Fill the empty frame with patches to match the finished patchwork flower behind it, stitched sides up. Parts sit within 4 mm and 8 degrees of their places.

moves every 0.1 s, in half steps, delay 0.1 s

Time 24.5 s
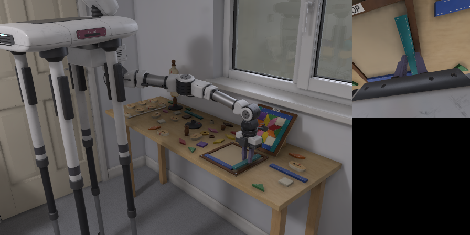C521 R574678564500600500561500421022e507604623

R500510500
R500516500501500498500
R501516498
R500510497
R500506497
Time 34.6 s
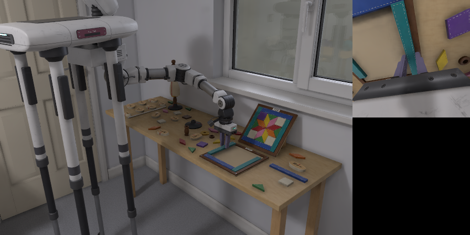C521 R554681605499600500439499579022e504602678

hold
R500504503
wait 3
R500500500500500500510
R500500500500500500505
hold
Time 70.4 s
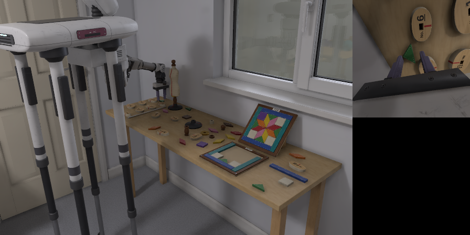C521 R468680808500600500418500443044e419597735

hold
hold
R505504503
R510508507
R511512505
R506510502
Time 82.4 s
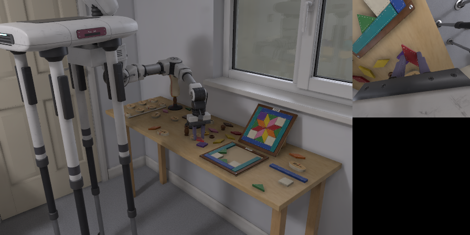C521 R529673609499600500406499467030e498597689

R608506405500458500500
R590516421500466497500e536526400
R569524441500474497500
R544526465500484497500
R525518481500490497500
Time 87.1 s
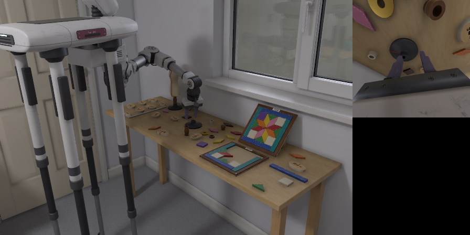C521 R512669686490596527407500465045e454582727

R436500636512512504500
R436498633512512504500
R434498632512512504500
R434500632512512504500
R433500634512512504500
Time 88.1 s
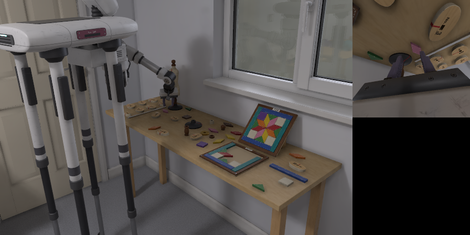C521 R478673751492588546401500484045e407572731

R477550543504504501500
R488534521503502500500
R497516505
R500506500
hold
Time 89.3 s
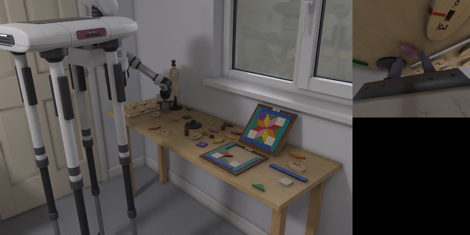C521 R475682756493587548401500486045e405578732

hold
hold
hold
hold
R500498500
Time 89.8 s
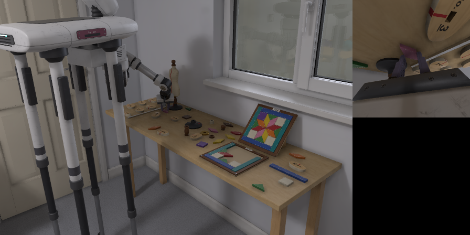C521 R475683756493587548401500486030e405578732

R500488500
R501474498
R504456491500504500500
R512442479500508500500e492466490
R527438455500514500500e486488495
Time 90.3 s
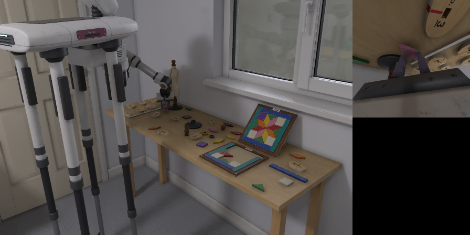C521 R476676755494588548401500488030e404573731

R541444428500522500500e498494499
R556466400500532500500
R567482381502538501500
R573496368500542500500
R574498364500544500500
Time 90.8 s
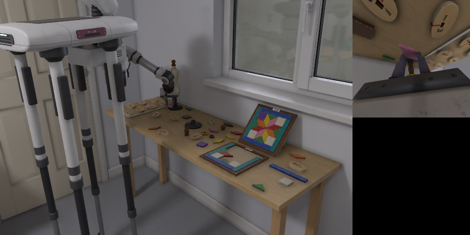C521 R489667733505587548401500512030e413572732

R572500360498544499500
R572500360500542500500
R569500360500542500500e615524490
R567500359500544500500e618526482
R564500360498544499500
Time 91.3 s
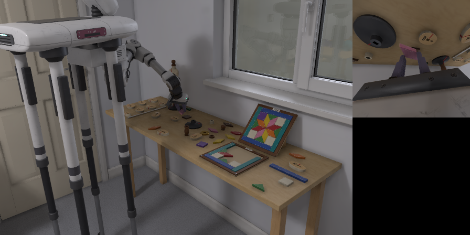C521 R507667698523587543412499547030e440576731

R564500360498544499500
R564502357498542499500
R562500356500542500500
R560500356500542500500
R558500355500544500500e604522429
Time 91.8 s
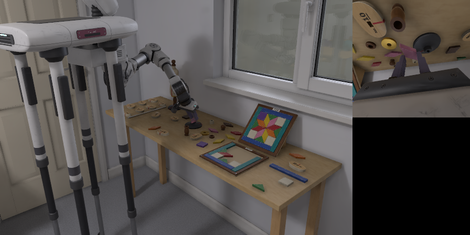C521 R524667662537587532435500576030e471580718

R558500355500544500500
R556500354500544500500
R555500353498542499500
R553500351498542499500
R550500352500544500500
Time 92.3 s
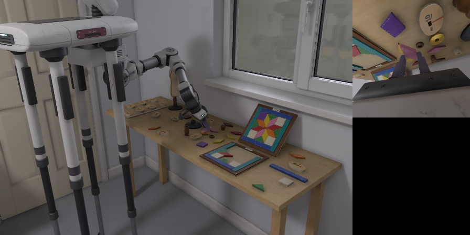C521 R538667626546587516468500595030e493585697

R550502352500544500500
R548504355497542500500e547522408
R542512363497538500500e539528413
R533530386498532499500e531536421
R526546414500526500500
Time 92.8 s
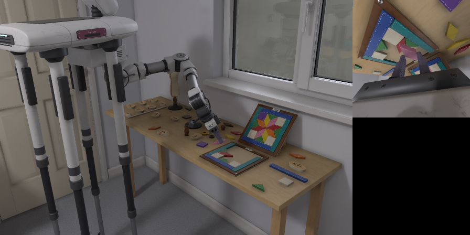C521 R550669590548588499503500600030e505590673

R517546448500516500500
R510532475498508499500
R503516492
hold
R502500501500500500500
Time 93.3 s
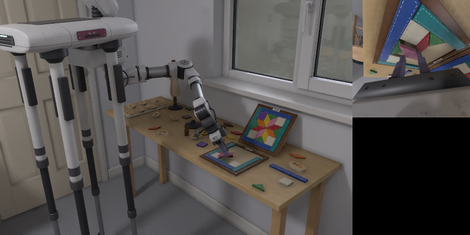C521 R554677580548587494513500599030e507595667

R500500503
hold
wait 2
R499504502500502500500
R499510502
R499514502
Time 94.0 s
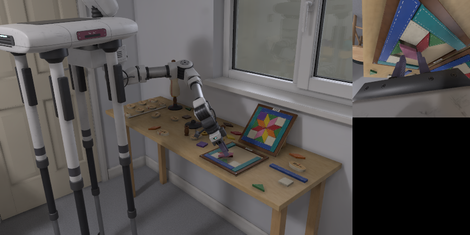C521 R553677580548588493514500599030e507595668

R499514502
R500512500
R500508500
R500504500
hold
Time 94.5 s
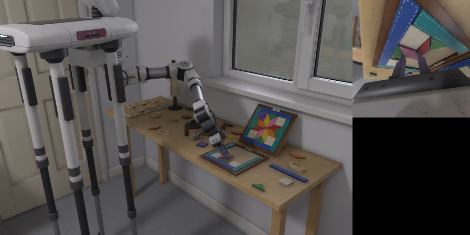C521 R553680580548588493514500599030e507597667

hold
hold
R500500500500500500505
hold
hold
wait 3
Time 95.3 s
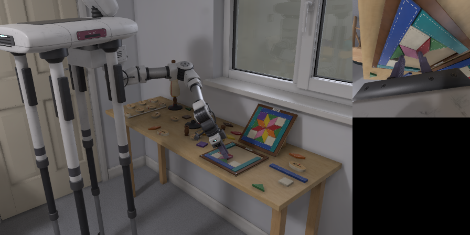C521 R553680580548588493514500599035e507597667

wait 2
R500492500
R499482502
R500472510500494503500
R499468526500486507510
R499474553501470516500
R497488584500452524500
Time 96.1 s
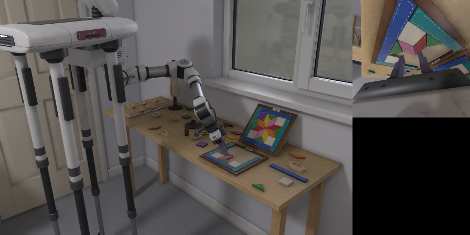C521 R553675584546589496508500600035e506593671

R497498615497434532500
R495504636492420539500
R493506642487416540500
R493508632482418536500
R495520609482432529500
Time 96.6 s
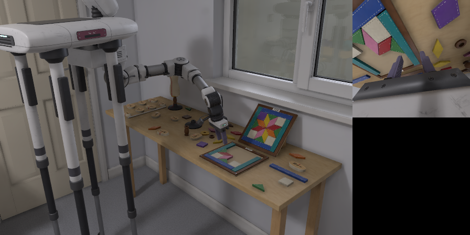C521 R551674614515599508448501585045e499595689

R497532581485448521500
R498536548489468512500
R500528524494482505500
R499514509
hold
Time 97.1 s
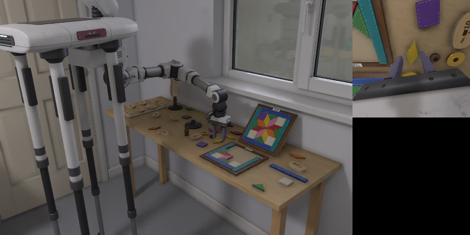C521 R551681629500600500422500563045e493602697

R500500500
hold
hold
R500508500
R500514500
R500516500
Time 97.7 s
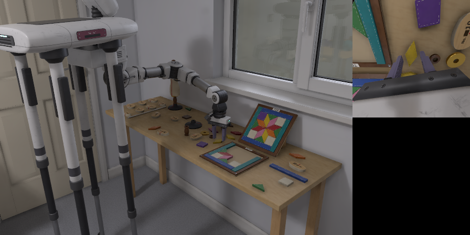C521 R551683629500600500422500563045e494602697

R500510500500500500482
hold
hold
hold
R500498500
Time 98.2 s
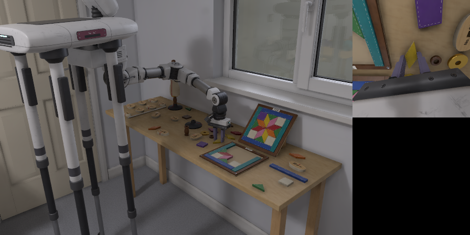C521 R551684629500600500422500563030e494603697

R500490500e500500500
R501476498e499496502
R502460490500496500500
R503450475500492500500
R506454443500484500500
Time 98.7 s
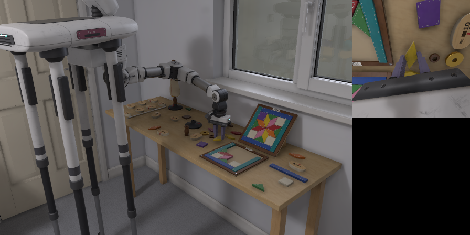C521 R551677627500600500420500561030e494600696

R509468411500476500500
R514484373500464500500
R517494351500458500500
R515502342500454500500
R514506348500456500500
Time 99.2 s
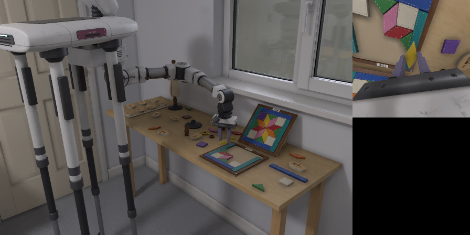C521 R555673596500600500406499534030e506600672

R512516372500464500500
R511524400500472500500
R508526440500482497500
R505520469500490497500
hold
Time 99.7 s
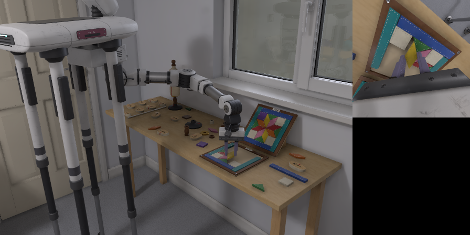C521 R557677574500600500401500513030e510603650

R501504498
hold
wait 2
R499506502
R497512500
R497516500
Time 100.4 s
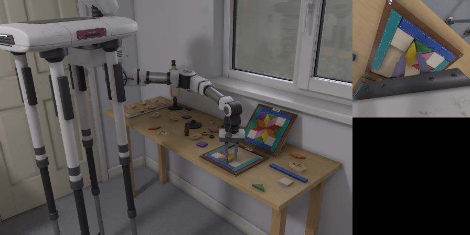C521 R557678574500600500401500513030e510604650

R500514500
R502510501
R500506500
R500504500
hold
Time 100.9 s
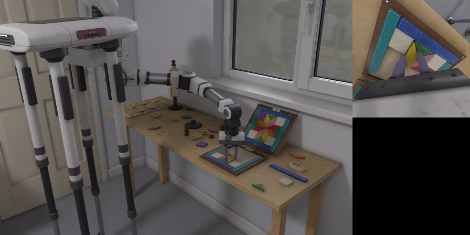C521 R557681574500600500401500513030e510605650

hold
hold
R500500500500500500510
R500500500500500500505
hold
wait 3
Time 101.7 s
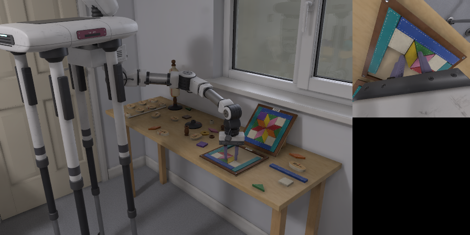C521 R557681574500600500401500513035e510606650

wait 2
R500490500
R500480500
R500466500
R500460500
R500462500
R500470500
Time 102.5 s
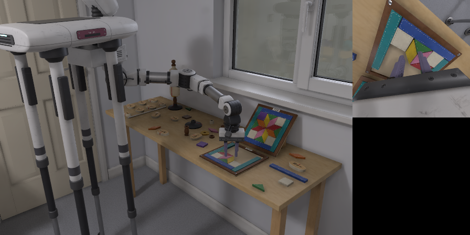C521 R557674574500600500401500513035e510602651

hold
R500494500
hold
hold
B500499500
B499495500
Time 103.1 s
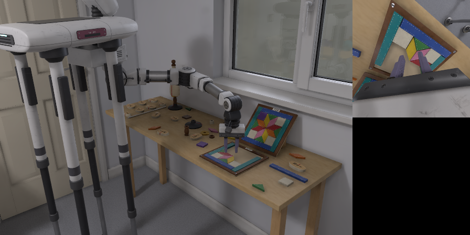C521 R557671574500600500401500513035e510600651

B497490500
B495485500
B494480500
B493475500
B492471500
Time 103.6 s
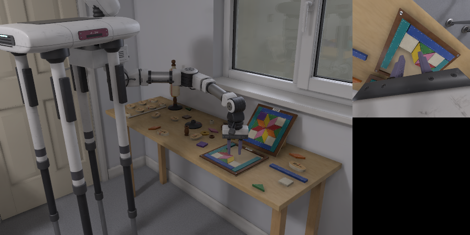C521 R561671567500600500401500513035e514600644

B491467500
B490463500
B489460500
B488458500
B487456499
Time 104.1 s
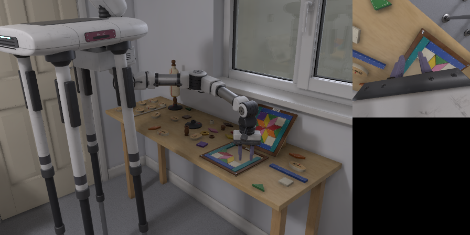C521 R572672551500600500401500513035e525600628

B487454499
B487453500
B487453500
B487453500
B487454500
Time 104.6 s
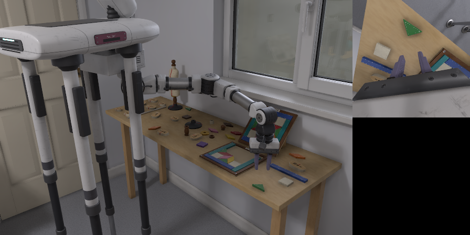C521 R585671530500600500401500513035e538600607

B488456500
B488458500
B489461500
B490464500
B491468500
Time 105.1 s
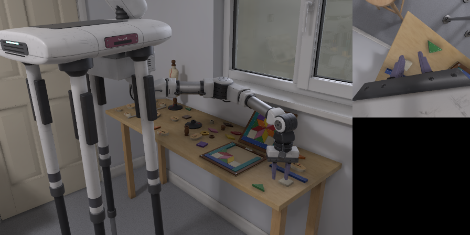C521 R597672512500600500401500513035e550600589

B492472500
B493477500
B495481499
B496486500
B498491500
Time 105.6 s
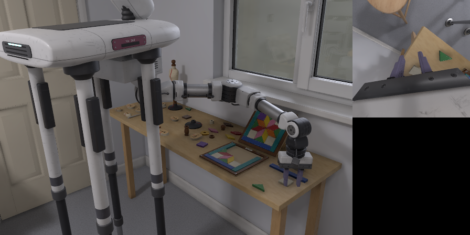C521 R603672502500600500401500513035e556600579

hold
hold
hold
hold
hold
